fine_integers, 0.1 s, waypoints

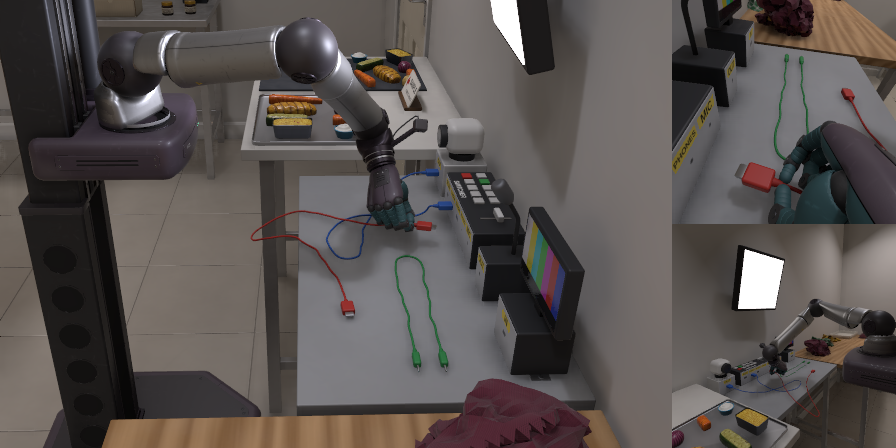R 584 -33 834, 46 -13 -88, -26 -97 1, 0, tips 18 36 106, 19 53 108, 7 44 68, -10 42 60, -21 40 54. Base. Camera 371 -1280 1518, 4 88 -47, 100 -4 1
58397,-3342,83382,29525,-3867,7457,0,1781,3616,10609,1936,5281,10788,657,4424,6775,-1010,4195,6021,-2127,4021,5437,0,0,0

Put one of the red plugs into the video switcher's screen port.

61756,318,83182,30320,-740,7681,71,1799,3939,10420,1969,5059,10670,657,4429,6708,-1019,4193,6011,-2082,4024,5459,17,-34,1
